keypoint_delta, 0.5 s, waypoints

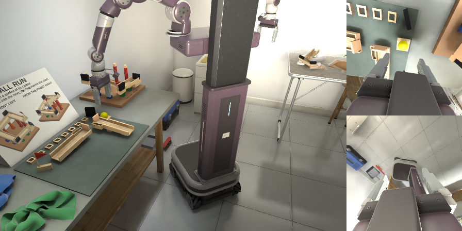R 587 383 1560, 0 100 0, 69 0 -72, 94. L -356 559 1087, 0 100 0, 38 0 93, 78. Base. Camera 690, 0 52 85, 100 0 0

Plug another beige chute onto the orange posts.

R500500499501500501501500501 L585552376501501498503501498 B500500500
